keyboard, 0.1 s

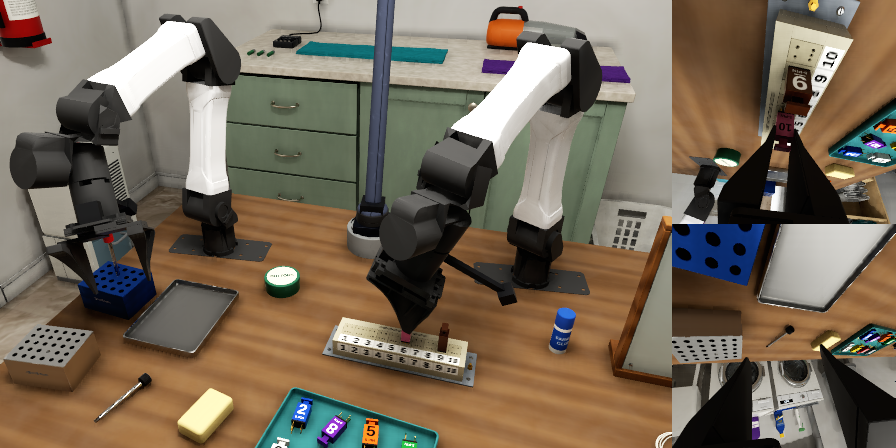R -329 488 653, 23 83 -50, 96 -10 27, 75. L 103 534 603, -40 91 11, -30 -1 -95, 18. Camera 602, -1 52 86, 100 1 0

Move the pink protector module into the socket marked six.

L> f2 x10
